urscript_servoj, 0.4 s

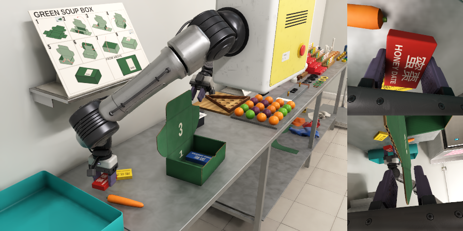R joints 52 60 -85 112 111 -43 -73, 381 -173 264, -13 75 -64, -99 -17 0, 30. L joints 39 47 -81 84 57 -59 -28, 436 319 55, 0 0 -100, 95 32 0, 54. Torso joints 623. Base. Camera -441 942 763, 60 -70 -39, -76 -65 0
servoj([0.9083, 1.0429, -1.4833, 1.9567, 1.9427, -0.7590, -1.2656]) # right
rq_move(174) # right
servoj([0.6862, 0.8181, -1.4072, 1.4610, 0.9863, -1.0338, -0.4918]) # left
rq_move(107) # left
set_torso([0.623])
set_base([0.000, 0.000, 0.0000])

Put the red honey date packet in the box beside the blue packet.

servoj([0.9086, 1.0431, -1.4841, 1.9579, 1.9400, -0.7579, -1.2635]) # right
servoj([0.5971, 0.9456, -1.3798, 1.8600, 0.8276, -1.1677, -0.0490]) # left
rq_move(115) # left
set_base([0.000, 0.000, -0.0002])
